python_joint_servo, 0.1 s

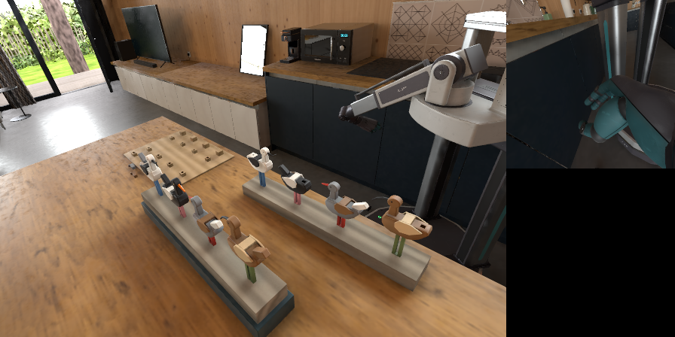R joints 69 57 157 -47 -95 -163, 42 -500 743, -63 -43 -65, -56 83 -1, 31, tips 15 25 122, 24 70 122, 7 71 123, -8 32 78, -18 32 70. Torso joints 709. Base. Camera 915 964 1541, -5 -84 -54, -98 14 -11
arm.servo_j([1.207, 0.994, 0.157, -0.826, -1.657, -2.842])
arm.gripper.move(0.031)
arm.move_thumb(0.015, 0.025, 0.122)
arm.move_index(0.024, 0.070, 0.122)
arm.move_middle(0.007, 0.071, 0.123)
arm.move_ring(-0.008, 0.032, 0.078)
arm.move_little(-0.018, 0.032, 0.070)
torso.move(0.709)
base.move(0.000, 0.000, 0.000)

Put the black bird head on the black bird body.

arm.move_little(-0.018, 0.032, 0.071)
base.move(-0.004, 0.001, -0.029)
